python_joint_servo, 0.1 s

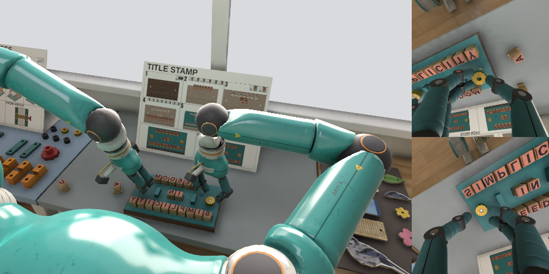R joints 114 60 -67 126 -81 94 -154, 394 -96 876, 0 -1 -100, 41 91 -1, 30, tips 0 -24 146, 12 23 147, -12 23 147. L joints 149 68 -110 141 -90 60 166, 384 104 871, 22 -10 -97, 42 91 1, 17, tips 0 17 145, 12 -18 147, -12 -16 146. Torso joints 356. Base. Camera -77 -196 1451, 76 19 -63, 25 -97 1
right.servo_j([1.989, 1.047, -1.171, 2.195, -1.413, 1.632, -2.686])
right.gripper.move(0.030)
right.move_thumb(0.000, -0.024, 0.146)
right.move_index(0.012, 0.023, 0.147)
right.move_middle(-0.012, 0.023, 0.147)
left.servo_j([2.602, 1.187, -1.912, 2.460, -1.571, 1.042, 2.901])
left.gripper.move(0.017)
left.move_thumb(0.000, 0.017, 0.145)
left.move_index(0.012, -0.018, 0.147)
left.move_middle(-0.012, -0.016, 0.146)
torso.move(0.356)
base.move(0.000, 0.000, 0.000)

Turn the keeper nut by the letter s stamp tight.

left.servo_j([2.602, 1.189, -1.911, 2.459, -1.569, 1.041, 2.895])
left.gripper.move(0.003)
left.move_thumb(0.000, 0.014, 0.144)
left.move_index(0.012, -0.014, 0.146)
left.move_middle(-0.012, -0.015, 0.146)
